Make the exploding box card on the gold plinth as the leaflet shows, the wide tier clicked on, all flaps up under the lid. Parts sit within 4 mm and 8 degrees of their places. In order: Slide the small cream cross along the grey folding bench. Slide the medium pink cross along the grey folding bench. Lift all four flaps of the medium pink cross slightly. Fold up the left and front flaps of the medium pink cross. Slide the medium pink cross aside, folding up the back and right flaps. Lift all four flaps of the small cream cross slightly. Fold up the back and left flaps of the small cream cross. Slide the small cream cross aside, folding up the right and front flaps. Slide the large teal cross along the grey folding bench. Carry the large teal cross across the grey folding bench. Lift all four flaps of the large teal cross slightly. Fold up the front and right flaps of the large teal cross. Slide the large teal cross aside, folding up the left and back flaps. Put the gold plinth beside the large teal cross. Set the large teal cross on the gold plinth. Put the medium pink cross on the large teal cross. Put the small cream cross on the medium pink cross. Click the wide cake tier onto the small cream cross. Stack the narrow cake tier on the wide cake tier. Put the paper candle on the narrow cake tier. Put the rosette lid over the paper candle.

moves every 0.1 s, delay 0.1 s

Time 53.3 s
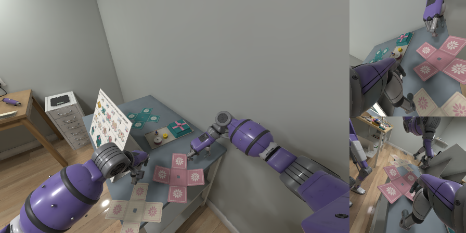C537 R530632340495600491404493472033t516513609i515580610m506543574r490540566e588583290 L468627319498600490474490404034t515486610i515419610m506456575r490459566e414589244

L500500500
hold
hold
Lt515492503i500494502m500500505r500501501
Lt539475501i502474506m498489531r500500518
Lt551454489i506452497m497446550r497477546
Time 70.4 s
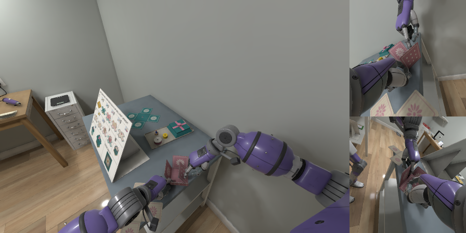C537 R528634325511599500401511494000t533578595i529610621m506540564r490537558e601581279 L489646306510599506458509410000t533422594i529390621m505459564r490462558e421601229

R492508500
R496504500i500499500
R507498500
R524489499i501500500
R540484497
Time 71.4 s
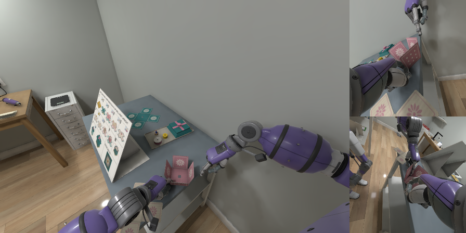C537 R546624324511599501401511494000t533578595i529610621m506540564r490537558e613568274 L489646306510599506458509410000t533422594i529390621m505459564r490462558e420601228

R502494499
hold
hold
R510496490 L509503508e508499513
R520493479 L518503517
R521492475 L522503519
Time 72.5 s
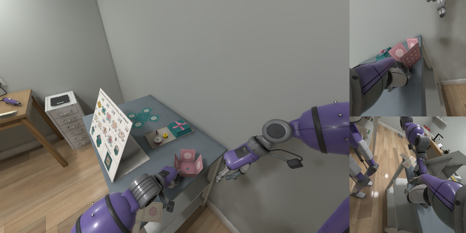C537 R557617312511599501401511495000t533578595i529610621m506540564r490537558e619523275 L501645317510599505458509410000t533422594i528392622m505459564r490462558e432602240

L525502522
L524502522i501500500
L525502522
L526501523
L525501523e524483526
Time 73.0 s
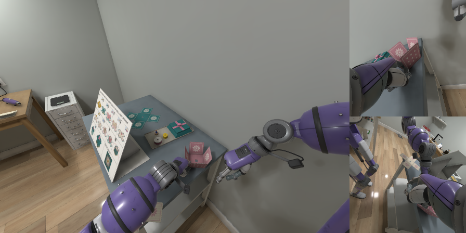C537 R557617312511599501401511494000t533578595i529610621m506540564r490537558e619524275 L513646328510599505458509410000t533422594i529390621m505459564r490462558e445600251

L525501523e520477530
L524501523e520473531
L525501522e524473529
L521494518e519473525
L514479507e502475521
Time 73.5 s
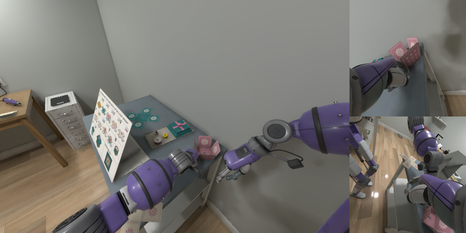C537 R557617312511599501401511494000t533578595i529610621m506540564r490537558e619524275 L526646340509599505458508410000t533422594i529390621m505459564r490462558e456589265

L507464498e486475519
L501456491i500499500e478473517
L499455490e480476513
L499455492e484478511
L500463495e489480510
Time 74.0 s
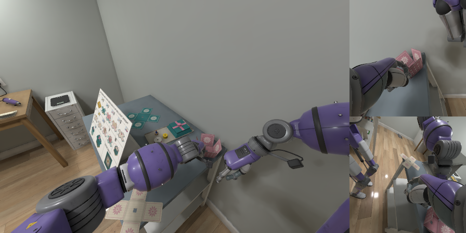C537 R557617312511599501401511494000t533578595i529610621m506540564r490537558e619524275 L529629339509599505458508410000t533422594i529390622m505459564r490462558e452577274

L500478497e494486507
L500493499
hold
hold
hold
hold
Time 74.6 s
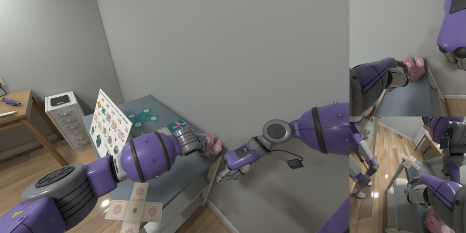C537 R557617312511599500401511494000t533578595i529610621m506540564r490537558e619524275 L529619338509600504458508410000t533422594i529390622m505459564r490462558e448571276

Lt500504505i498501500
Lt498522520i494502501m500500503r500500501
Lt492555532i491503502m501499505r500499504
Lt487579523i490503502m501498508r500499505
Lt485565508i492503501m501498507r500499505
Lt489539496m500498505r500498504
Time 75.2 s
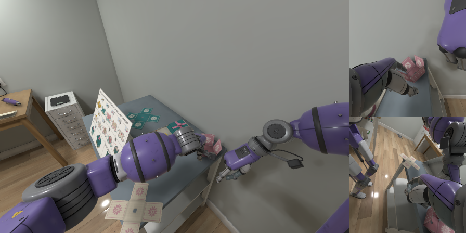C537 R557617312511599500401511494000t533578595i529610621m506540564r490537558e619524275 L529619338509600504458508410047t523487628i518393623m506458571r490461563e449571276

hold
hold
hold
hold
Rt499492509i497499501m500500501
Rt496470525i492498502m500501504r500501502
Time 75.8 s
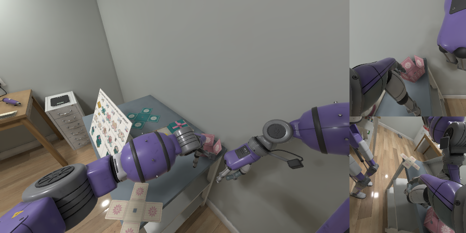C537 R557617312511599500401511494000t533577595i529610621m506540564r490537558e619524275 L529619338509600504458508410072t515512623i515394624m506457574r490459566e449571276

Rt490433530i491497502m500502507r500501504
Rt486425519i492496502m501501506r500501505
Rt486445504i493497501m501501506r500501505
Rt491470495m500502504r500502504
Ri498499500
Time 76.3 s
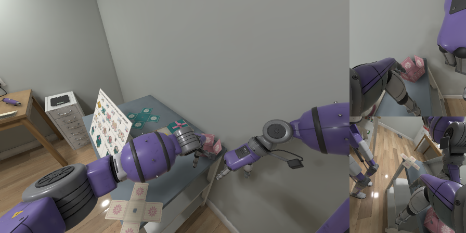C537 R557617312511599500401511494063t517496626i516606624m507542572r490539564e619524275 L529619338509600504458508410072t515512623i515394624m506457574r490459566e449571276

Rt499494498
hold
hold
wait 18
R485512493500500502500t500509502i500497501
R471524486500500504500t500515502i500491501
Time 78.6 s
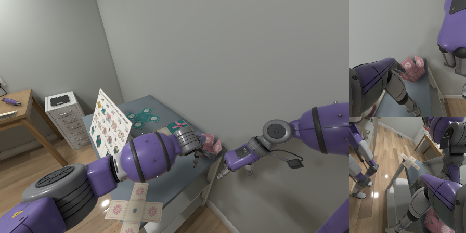C537 R557617312511599500401511494071t515488623i515603624m506544574r490540566e619524275 L529619338509600504458508410072t515512623i515394624m506457574r490459566e449571276

R469530486500501504500t500515500i500488501
R475528493501502503500t500512494i500489496
R476528496501502502500t500510487i500490490
R471532496501503503500t500505492i500492488
R467536496501504503500t500503494i500497492
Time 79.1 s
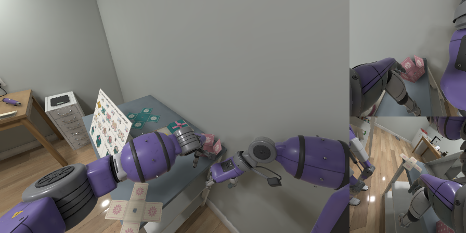C537 R544631307505600500400505496041t516509618i515586621m506544574r490540566e620558267 L529619338509600504458508410072t515512623i515394624m506457574r490459566e448571277

R464538494501505504500t500503495i500499498
R463535492501506504500t500507495i500497502m500500499r500500499
R462530488501507504500t500501497i500498497m500500501r501500500
R463525486501508504500t499503500i500496498m500500499r500500499
R477513491t500506500i501493498m500500497r500500497
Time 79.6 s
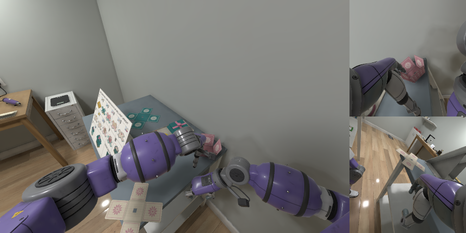C537 R525648303499600501400499506031t516516610i515580614m506544574r490540566e608583262 L529619338509600504458508410072t515512623i515394624m506457574r490459566e448571276

R491505496t500498501i500502500m500500501r500500501
Rt500496499i500503498m500500502
Ri499504498r500500502
hold
hold
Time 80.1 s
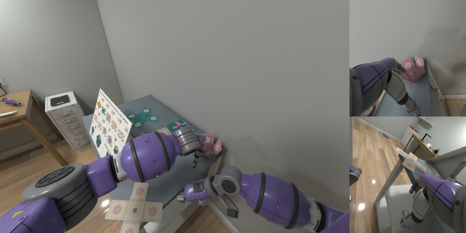C537 R519652301497600502401497510033t515514609i515580611m506544574r490540566e605588260 L529619338509600504458508410072t515512623i515394624m506457574r490459566e448571276

hold
B498497503
B493490508
B487483514
B482476519
B478470524
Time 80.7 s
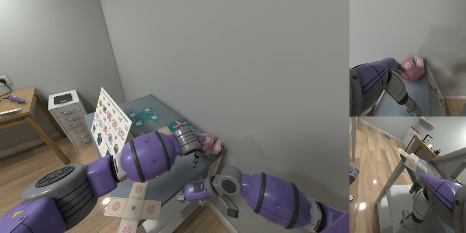C537 R520652301497600502401497510033t515513609i515580610m506544575r490540566e604588260 L529619338509599504458508410072t515512623i515394624m506457574r490459566e448571277

B475466527
B473463529
B473463529
B474465528
B477469525
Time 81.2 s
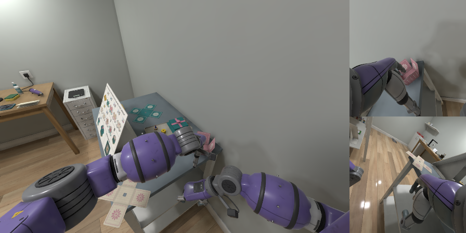C537 R519652301497600502401497510033t515513609i515580610m506544575r490540566e603588260 L529619338509600504458508410072t515512623i515394624m506457574r490459566e447571278

B481473521
B485480516
B490487511
hold
R498500500
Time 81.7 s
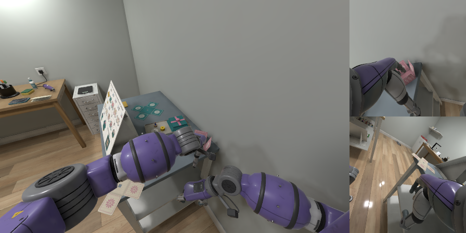C537 R519652301497600502401497510033t515513609i515580610m506544575r490540566e604588260 L529619338509600504458508410072t515512623i515394624m506457574r490459566e448571277

hold
hold
hold
hold
hold
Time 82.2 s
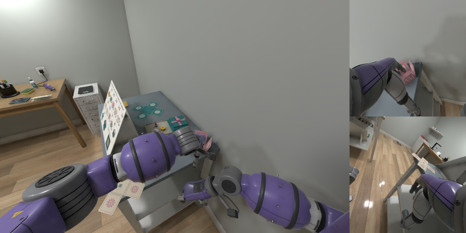C537 R519652301497600502401497510033t515513609i515580610m506544575r490540566e605588260 L529619338509600504458508410072t515512623i515394624m506457574r490459566e448571276

hold
hold
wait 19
L479504493499501501500t500489502i500511502
L457508485498501502500t500485501i500517500
L445510481498501502500t500485498i500516496
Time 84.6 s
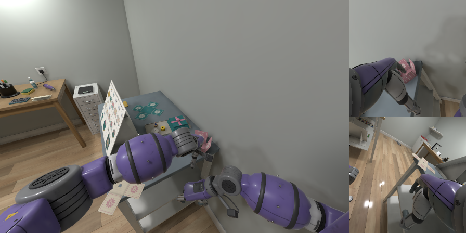C537 R519652301497600502401497510033t515513609i515580610m506544575r490540566e604588260 L524620336508600503457507410062t515506624i515401625m506457574r490459566e446572276

L445510481497501502500t500489492i500512489e450500482
L446510481497502502500t500491488i500505492e452496480
L446509482497502503500t500497495i500503493e455494478
L445510481497501503500t500496492i500502494e457494475
R496500500500501500500 L445511481497501503500t500494497i500506498
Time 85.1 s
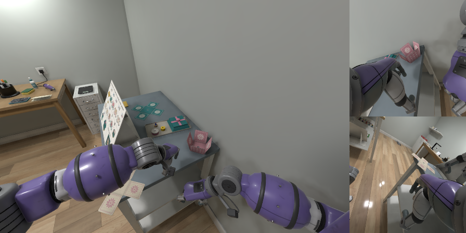C537 R519652301497600502401497510033t515513609i515580610m506544575r490540566e605588260 L496625326504600500455502411037t515490615i515418614m506457574r490459566e421572266

R479496504500504501500 L447510481497502502500t500498496i500501498
R459492507500508503500 L447509481497502502500t500500498
R447490509501511503500 L446510482497501502500
R444489509501511503500 L445510481497501503500e469486469
R446489510501511503500 L447510481497502503500e472484470
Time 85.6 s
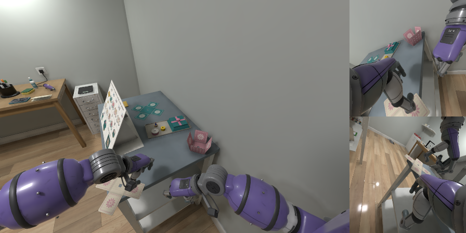C537 R503649304494600503403494522033t515513609i515580610m506544575r490540566e595597260 L469630316500600495453496412033t516486609i515420611m506457574r490459566e402569250

R446490510501511504500 L447509482e475484470
R446490509501511504500 L447510482498501502500
R447490509501511503500 L446509482497501502500
R447490509501511503500 L447509482497501503500
R450490509501510503500 L450509483498501503500
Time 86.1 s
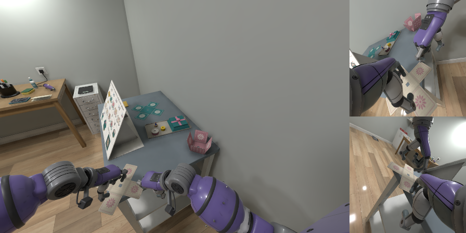C537 R475644309489599505409488540033t515513609i515580610m506544575r490540566e569609261 L441635307496600491451490413033t516487609i515420610m506457574r490459566e390561234

R467493505501507502500e470503503 L468506489
R488497502501503501500 L487503495499501500500
R500500501
hold
hold
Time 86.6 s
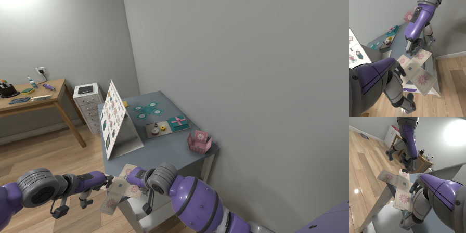C537 R464641311487599507413485547033t515513609i515580610m506544575r490540566e555611261 L430637302494599490450488414033t516487609i515420610m506457574r490459566e386558227

hold
R500501499
hold
hold
hold
R498508501 L503511502
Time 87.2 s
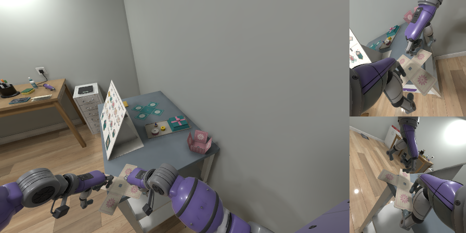C537 R464642310487599507413485547033t515513609i515580610m506544575r490540566e556611261 L430637303494599490450488414033t516487609i515420610m506457574r490459566e387558227

R497515502 L506521504499499501500
R496512502 L505524503
R496504501 L502519502
R494500501 L500511500
R492500502e497498508
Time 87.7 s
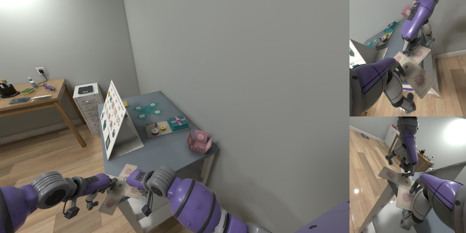C537 R463646311487599507413485547033t515513609i515580610m506544575r490540566e554612261 L432645304493599489451487414033t516487609i516420610m506457574r490459566e389563230

R494500502e500497511 L499503498500500500500
R497499502e503497510
R498496500 Li500498502
R498491500 Li499497502
R496486501t501501500
